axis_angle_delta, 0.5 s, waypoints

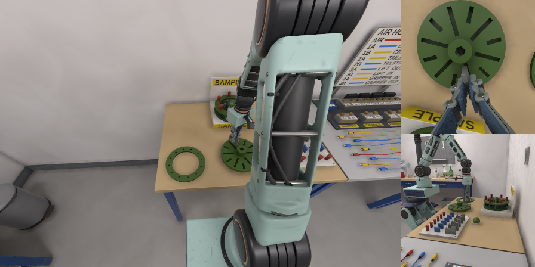R 450 -61 884, 0 0 -100, -49 87 0, 7. Base. Camera -2 130 1463, 65 -4 -76, -6 -100 0

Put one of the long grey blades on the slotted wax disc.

position: -0.1 0.0 -1.4; rotation: 0.53 -0.78 0.33 0.2; gripper: 0.0
base: 0.0 0.0 0.0
